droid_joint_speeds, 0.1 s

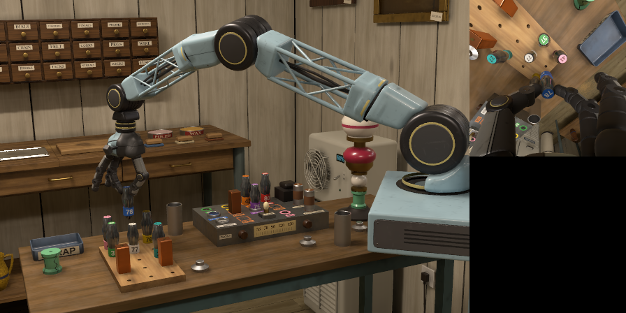R joints 6 61 -14 55 15 62 -11, 942 -199 201, 6 -1 -100, 99 -15 6, 21, tips 0 -23 174, 30 96 176, 0 21 177, -30 95 176. Torso joints 563. Base. Camera 44 1346 669, 33 -92 -21, -94 -33 -3

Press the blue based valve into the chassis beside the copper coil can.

[0.18, -0.31, -0.01, 0.49, -0.01, -0.16, -0.28, 0.96, 0.000, 0.000, 0.000, 0.000, 0.000, 0.000, 0.000, 0.000, 0.000, 0.000, 0.000, 0.000, 0.007, 0.000, 0.000, 0.00]
